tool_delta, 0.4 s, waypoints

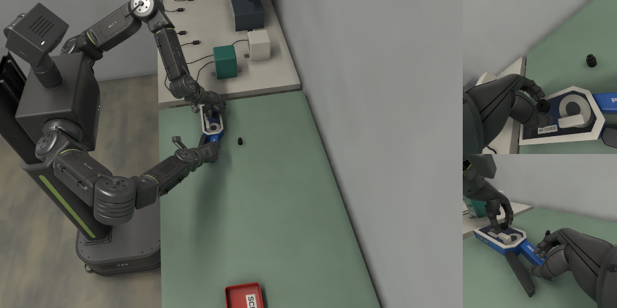R -149 1036 801, -17 77 62, 94 -6 33, 22, tips 13 22 105, 20 56 105, 6 57 105, -9 33 56, -18 33 50. L -124 1026 955, -1 100 1, -89 -1 -46, 36, tips 13 -15 105, 20 -63 105, 5 -64 106, -8 -34 52, -18 -33 47. Base. Camera 1080, -5 80 60, 100 6 0

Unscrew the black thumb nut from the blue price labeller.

R498499503502501500501t500499500i500500500m499500501r500500500l500500500 L500500499501500609501t500500500i500500500m500500500r500500503l500500502 B500500500
